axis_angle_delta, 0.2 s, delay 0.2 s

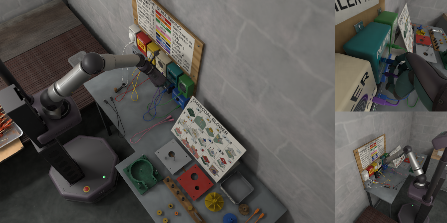R 673 -189 193, 51 -3 -86, -5 -100 0, 0, tips 17 36 105, 21 56 108, 7 45 62, -10 43 56, -22 42 51. Base. Camera 27 -1000 1634, 32 39 -87, 79 -61 1

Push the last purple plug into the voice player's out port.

position: 1.0 0.3 0.0; rotation: 0.11 0.05 -0.99 0.4; thumb: 0.3 1.8 -1.0; index: 0.1 -1.6 -1.1; middle: 0.0 0.0 0.0; ring: 0.0 0.0 0.1; little: 0.1 0.0 0.1
base: 0.0 0.0 0.0
